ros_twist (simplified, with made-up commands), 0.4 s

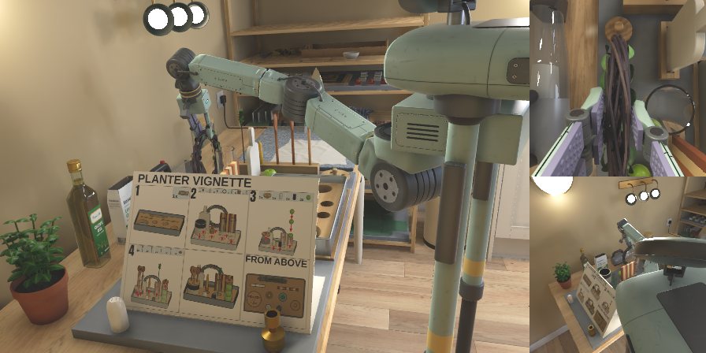R 919 -144 249, 13 -35 -93, -94 -34 0, 23. Base. Camera -44 840 625, 56 -74 -37, -81 -58 -7

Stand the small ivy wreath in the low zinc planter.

twist: {linear: {x: -0.012, y: 0.002, z: 0.184}, angular: {x: 0.08, y: -0.11, z: 0.04}}
gripper: {position: 0.010}
cmd_vel: {linear: {x: 0.000, y: 0.000}, angular: {z: 0.000}}
